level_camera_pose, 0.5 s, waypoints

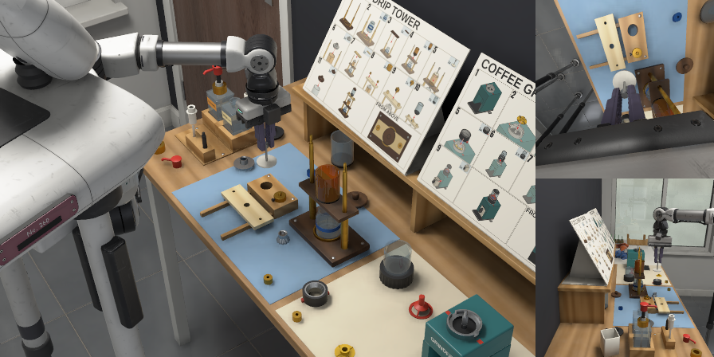R -63 1099 1498, -1 100 0, 85 0 53, 12. Camera 1329, -3 62 78, 100 5 0
R484775624499600500585500553012

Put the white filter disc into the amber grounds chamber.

R511765609500600500585500553000
